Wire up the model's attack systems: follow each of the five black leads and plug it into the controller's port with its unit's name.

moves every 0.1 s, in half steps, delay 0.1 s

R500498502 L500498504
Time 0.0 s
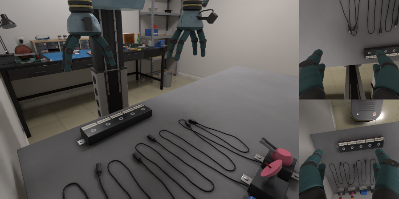C526 R455525364500600500582500557112t519434631i519566631m481566631r481434631e380470378 L534521387500600500418500443112t519566631i519434631m481434631r481566631e559466460

B500503506
B500510520
B500520538
B499529554
R511496511 B498534563
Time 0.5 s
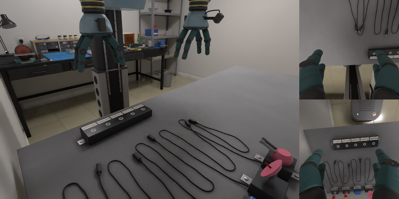C526 R471525369501600501576499565112t519434631i519566631m481566631r481434631e396470376 L547521399501600501424501435112t519566631i519434631m481434631r481566631e567466475

L507500509 B498534564
B499529556
B500522542
B500512524
hold
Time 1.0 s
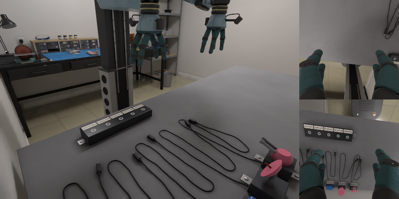C526 R502525385500600500564500577112t519434631i519566631m481566631r481434631e425470377 L572521428500600500436499423112t519566631i519434631m481434631r481566631e576466503

hold
hold
hold
hold
hold
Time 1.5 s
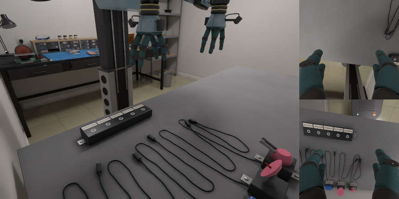C526 R501525383500600501564500577112t519434631i519566631m481566631r481434631e425470376 L570521426500600500436500423112t519566631i519434631m481434631r481566631e576466503

hold
hold
R498500500500502500500t500501500i500499500m500499500r500501500
R502498502500508498500t500512500i500488500m500488500r500512500
R508498505498520498500
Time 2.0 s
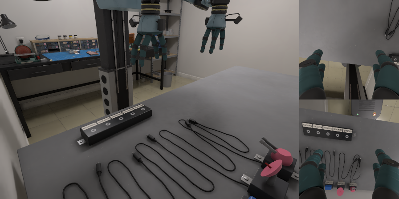C526 R501525383500600500564500577112t519435631i519565631m481565631r481435631e425470376 L571521426500600500436500423112t519566631i519434631m481434631r481566631e576466503

R518498505496542494500t500511500i500489500m500489500r500511500
R528498506497564492500t500510499i500490499m500490499r500510499
R534498503497586488500t500511500i500489500m500489500r500511500
R536496501499600486500t500511500i500489500m500489500r500511500
R536496497501610486500t500512500i500489500m500489500r500511500
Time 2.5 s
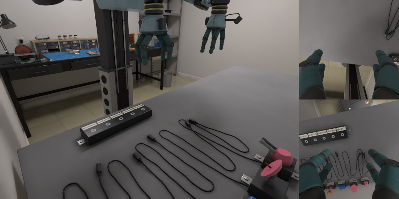C526 R506525384505600498588497547078t519454631i519548631m481548631r481452631e427473377 L571521427500600500436500423112t519566631i519434631m481434631r481566631e576466503

R536498495505612488500t500512500i500489500m500489500r500511500
R535498493507614488500t500512500i500489500m500489500r500511500
R535498493511614491500t500512500i500489500m500489500r500511500
R535496493513614491500t500512500i500488500m500488500r500512500
R536494495515614491500t500512500i500488500m500488500r500512500
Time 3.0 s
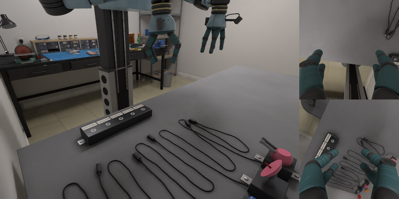C526 R514525381510599497592490463042t519473631i519531632m481531632r481469632e433480380 L571521427500600500436500423112t519566631i519434631m481434631r481566631e576466503

R540492499515614489500t500512500i500487500m500487500r500513500
R544490503513614487500t500506500i500487500m500487500r500513500
R542490503509612485500t500505500i500494500m500494500r500506500
R538492503503612482500t500501499i500497499m500497499r500503499
R530494500499612482500t500506498i500493497m500493497r500507497
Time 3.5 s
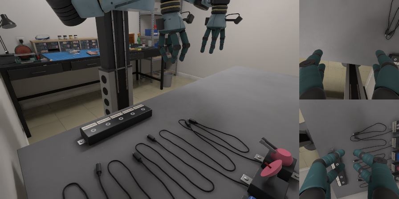C526 R523523381516599495537490407017t519484631i519518631m481518631r481482631e440486384 L571521427500600500436500423112t519566631i519434631m481434631r481566631e576466503

R524498498497614482500t500501500i500498500m500498500r500502500
R522500498497614480500e524532530
R520504497497614480500i500501501m500501501r500499501e530532532
R520504499497614480500e535532537
R520504499495614480500e543532541
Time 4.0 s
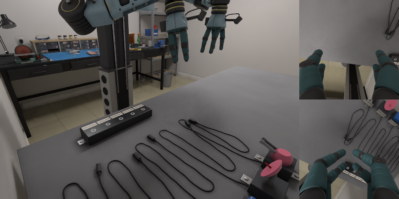C526 R528523380518596480458489410014t519485631i519515631m481515631r481485631e445493391 L571521427500600500436500423112t519566631i519434631m481434631r481566631e576466503

R520504503493612479500
R520504505492608479500
R520502507492594479500
R518500507491580481500
R514498507493558485500
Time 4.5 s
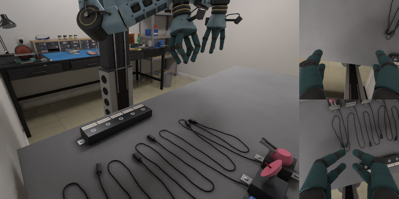C526 R532524379511593465408496461014t519485631i519515631m481515631r481485631e454499400 L571521427500600500436500423112t519566631i519434631m481434631r481566631e576466503

R508498507495538490500
R504498504496520494500
hold
hold
hold
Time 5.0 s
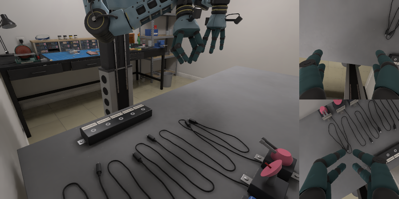C526 R533524380509591461403500478014t519485631i519515631m481515631r481485631e457500403 L571521427500600500436500423112t519566631i519434631m481434631r481566631e576466503

hold
hold
R498498502
R496498502
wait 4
R498506502e502502494 L498506502e498506498
R498516502e502514494 L498518502e498518498
R498532502e502530494 L498532502e498534498
R500548502e502546498 L500548502e498548498
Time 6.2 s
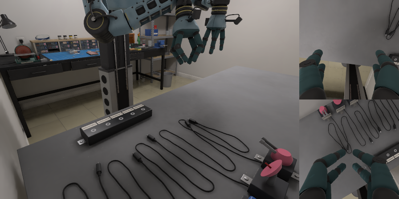C526 R533525380509591461403500478014t519485631i519515631m481515631r481485631e456501402 L571522427500600500436500423112t519566631i519434631m481434631r481566631e576467503

R500562502e500554502 L500560502e498556498
R500564502e500556502 L500564502e498558498
R498560502e500556502 L498560502e498556498
R498554502e502554500 L498556502e498556498
R498552502e502554500 L498554502e498556498
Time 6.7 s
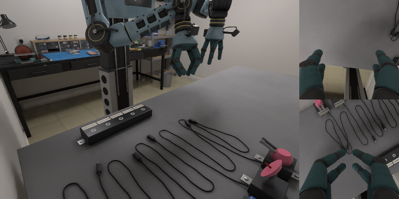C526 R533537380509591461403500478014t519485631i519515631m481515631r481485631e456511403 L571534427500600500436500423112t519566631i519434631m481434631r481566631e576477503

R498554502e502554500 L498554502e498554498
R498554502e502554500 L498554502e500554498
R498554502e502554500 L498552502e500554498
R498552502e502554498 L498550502e500554498
R498552502e504554498 L498552502e500556498
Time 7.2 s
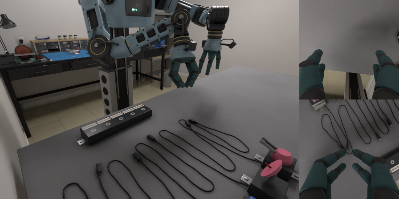C526 R533549380509591461403500478014t519485631i519515631m481515631r481485631e456525403 L571546427500600500436500423112t519566631i519434631m481434631r481566631e576491503

R500554502e504556498 L498554502e498556498
R500554500e504556500 L500556502e498558498
R500552500e504554500 L500552502e498556498
R498544500e504552498 L500544502e500552498
R498532502e504542496 L498532502e500540498
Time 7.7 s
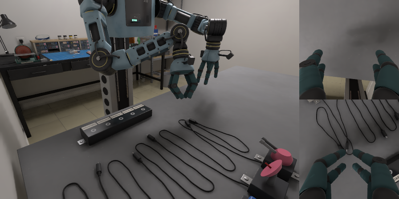C526 R533560380509591461403500478014t519485631i519515631m481515631r481485631e456536403 L571557427500600500436500423112t519566631i519434631m481434631r481566631e576502503

hold
hold
hold
hold
R500504494504502500500
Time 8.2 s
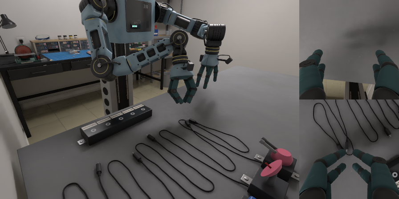C526 R533563380509591461403500478014t519485631i519515631m481515631r481485631e456539402 L571560427500600500436500423112t519566631i519434631m481434631r481566631e576505503

R505510486510502503500
R510518471522502506500
R515526459530500506500
R518534451536500507500
R518540449538502507500
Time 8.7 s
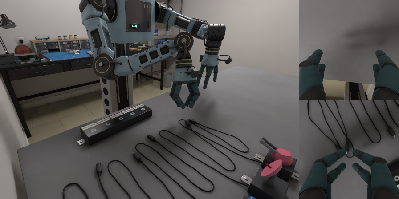C526 R535567374505597474402500478014t519485631i519515631m481515631r481485631e460537401 L571561427500600500436500423112t519566631i519434631m481434631r481566631e576505503

R518546449538502507500
R518552451536502507500
R513554461528502504500
R508552473520500503500
R503542486510500501500
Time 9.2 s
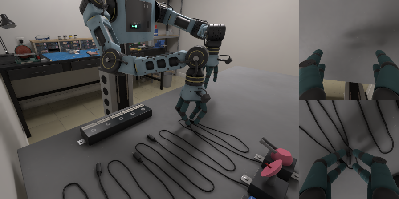C526 R539578366500600498402500480014t519485631i519515631m481515631r481485631e469531398 L571561427500600500436500423112t519566631i519434631m481434631r481566631e576505503

R500532494
R500524500
R498518502
R498516502
Rt500504499i500493498m500494498r500507498
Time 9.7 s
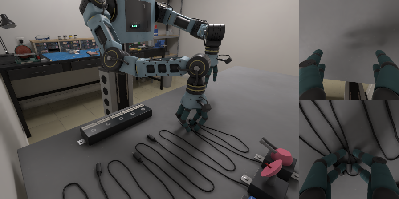C526 R539581365500600499402500480014t519486631i519515631m481515631r481485631e470531399 L571560427500600500436500423112t519566631i519434631m481434631r481566631e576505503

Rt500515493i500478490m500478490r500522490
Rt500524487i500465479m500466479r500535479
Rt500523486i500467477m500464476r500535476
Rt500517491i500475484m500469481r500531481
Rt500514493i500479487m500472484r500528484
hold
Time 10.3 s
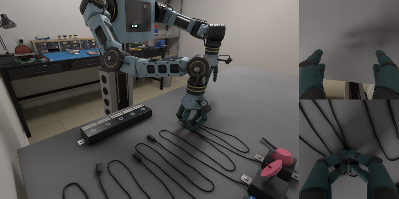C526 R539582365501600500402501479000t519493628i519504627m481511629r481489629e470531399 L571561427500600500436500423112t519566631i519434631m481434631r481566631e576505503

hold
R498502502t500522486i500469475m500462472r500538472
R498490502498500500500t500525483i500465469m500458466r500542466
R496474502492496495500t500526482i500465468m500458465r500542464
R488456503485492491500i500465468r500542464
R468438504478482478500m500458464e427526489
R447428506476470468500
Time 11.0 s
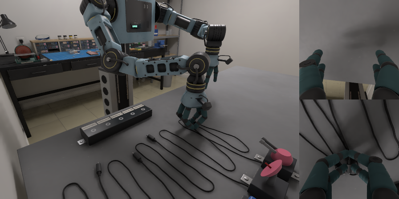C526 R539578365504600495403502477000t519494628i519504627m481511629r481490629e465533398 L571561427500600500436500423112t519566631i519434631m481434631r481566631e576505503

R425434507479460458500
R411446507485454453500
R403460509492450449500
R401468511496450450500
R401474515498448450500
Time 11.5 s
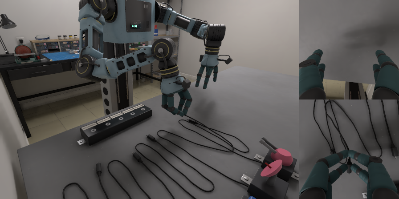C526 R524567366536593489418526450000t519494628i519504627m481511629r481490629e433539400 L571561427500600500436500423112t519566631i519434631m481434631r481566631e576505503

R402478519494450447500
R406482523490454445500
R410484527482460443500
R419484534474468442500
R427486537466476441500
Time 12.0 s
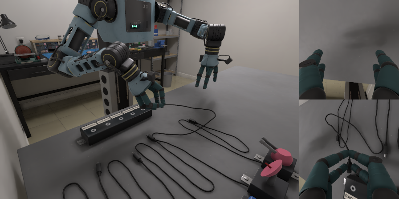C526 R506562370569572501453547425000t519494628i519504627m481511629r481490629e405536416 L571561427500600500436500423112t519566631i519434631m481434631r481566631e576505503

R439486540460486443500
R451486542454496446500
R461486543450504448500
R471486542445510452500
R477488540443514456500
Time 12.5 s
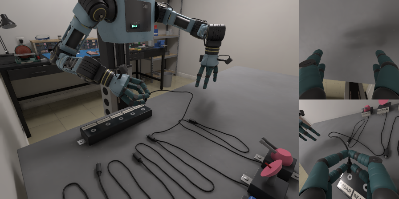C526 R496559378590543493475538411000t519494628i519504627m481511629r481490629e398535440 L571561427500600500436500423112t519566631i519434631m481434631r481566631e576505503

R483492539443518460500
R487500537444518466500
R492510531450516470500
R496518524461512479500
R499524516475506488500
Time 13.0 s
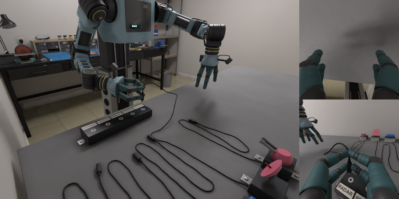C526 R493558385595508471470506405000t519494628i519504627m481511629r481490629e412535470 L571561427500600500436500423112t519566631i519434631m481434631r481566631e576505503

R499518508486502495500
hold
R498504502
hold
hold
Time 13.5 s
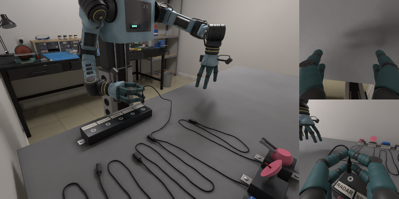C526 R493560386595502469469500405000t519494628i519504627m481511629r481490629e415535472 L571561427500600500436500423112t519566631i519434631m481434631r481566631e576505503

hold
hold
hold
hold
hold
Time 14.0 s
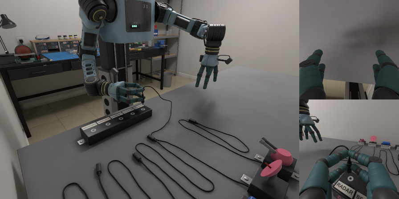C526 R493560387595503469469500405000t519494628i519504627m481511629r481490629e415535472 L571561427500600500436500423112t519566631i519434631m481434631r481566631e576505503

hold
R498508498500500498500
R498518496500500496500
R498524494
R498524498
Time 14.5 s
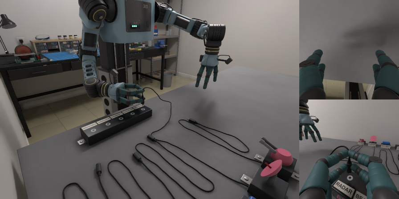C526 R493563386595501469469500405000t519494628i519504627m481511629r481490629e416536471 L571561427500600500436500423112t519566631i519434631m481434631r481566631e576505503

R498520500
R498516502
R500514502
R500514502e494502494
R500514502e489502489
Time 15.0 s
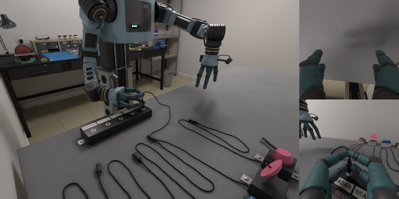C526 R493566386595501469469500405000t519494628i519504627m481511629r481490629e417537470 L571561427500600500436500423112t519566631i519434631m481434631r481566631e576505503

R498516502e487502487
R498516500e491502489
R498518500e496502494
Re500502496
hold
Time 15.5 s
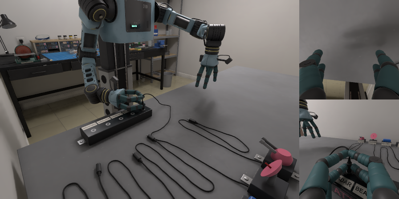C526 R493568386595500469469500405000t519494628i519504627m481511629r481490629e415538468 L571561427500600500436500423112t519566631i519434631m481434631r481566631e576505503

hold
R498502502
R498496502
R498494502
hold
hold
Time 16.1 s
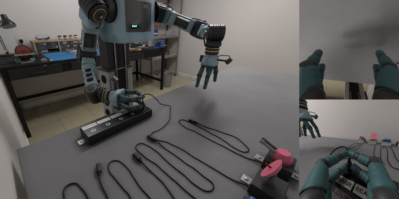C526 R493568386595501469469500405000t519494628i519504627m481511629r481490629e415537468 L571561427500600500436500423112t519566631i519434631m481434631r481566631e576505503

hold
R498496502t500525482m500458465r500542465
Rt500518489i500474480m500466477r500534477
Rt500501499i500495497m500488495r500512495
Rt500489503i500513504m500506502r500494502
Rt500487503i500516504m500509502r500491502
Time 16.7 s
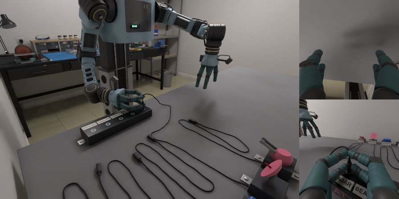C526 R493568386595501469469500405000t519493628i519504627m481511629r481489630e415537468 L571561427500600500436500423112t519566631i519434631m481434631r481566631e576505503

Rt500488503i500516504m500509502r500490502
Rt500494501i500509502r500493501
Rm500502500r500498500
hold
Rt500501500
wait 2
R498500502
hold
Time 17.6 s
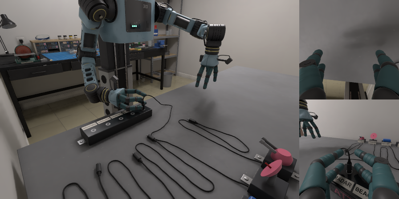C526 R493568386595501469469500405022t519481631i519519631m481519631r481480631e415537468 L571561427500600500436500423112t519566631i519434631m481434631r481566631e576505503

R496498502
R488490505
R477476508500500504500
R466444505501502512500
R462416495502504522500
R475408462502510532500
R489424427499518538500t500504500i500496500m500496500r500505500
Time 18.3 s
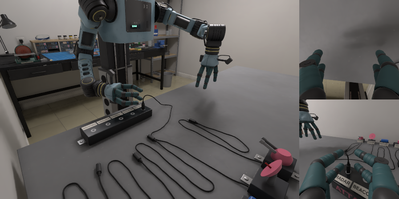C526 R488561386595507468468499405022t519481631i519519631m481519631r481480631e409533471 L571561427500600500436500423112t519566631i519434631m481434631r481566631e576505503

R498460396501524540500t500508498i500487496m500488496r500512496
R499492380503528540500t500503500i500496500m500496500r500504500e456516384
R495514381513530543500t500509496i500485494m500486494r500515494e498538396
R486524393525532546500t500498501i500502501m500503501r500498501
R483526404535534549500i500504502m500503502r500497502
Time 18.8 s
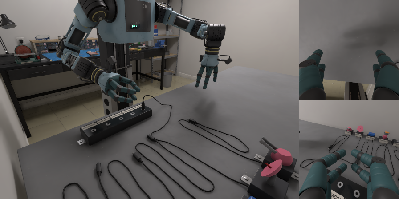C526 R487554367584534457457492410008t519487630i519511630m481512629r481488629e396532453 L571561427500600500436500423112t519566631i519434631m481434631r481566631e576505503

R482524414538536549500i500507503
R488520419540538549500
R494516421543540547500
R502516424543540545500
R505518426543538543500r500499500
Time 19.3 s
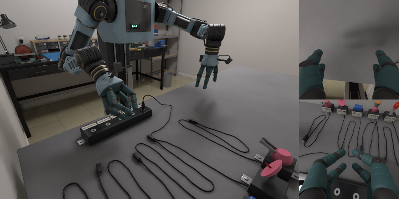C526 R484560349557569455440498420013t519485631i519514631m481515631r481486631e407542432 L571561427500600500436500423112t519566631i519434631m481434631r481566631e576505503

R511524435541534539500
R512530443538528535500
R511530459528518526500
R508528475521510518500
R505518488511504511500
